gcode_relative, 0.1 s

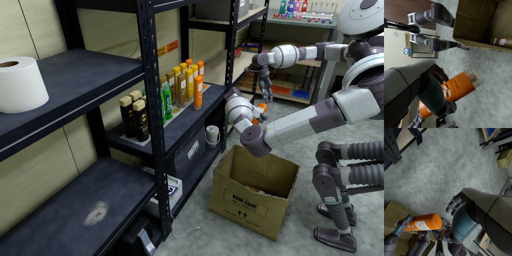R 586 -300 600, -38 67 -64, -25 -74 -63, 54, tips 21 21 153, 30 95 154, 6 96 155. L 614 -203 501, -9 -72 -69, 97 -22 9, 56, tips 22 -20 153, 30 -96 154, 6 -97 154. Base. Camera 350 1212 1339, 38 -74 -55, -89 -46 0

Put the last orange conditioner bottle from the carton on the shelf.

T1 G91 G1 X2.4 Y5.9 Z-7.1 A0.0 B0.0 C0.0 S54.6
T2 G91 G1 X0.0 Y0.0 Z0.0 A0.0 B0.0 C0.0 S41.5
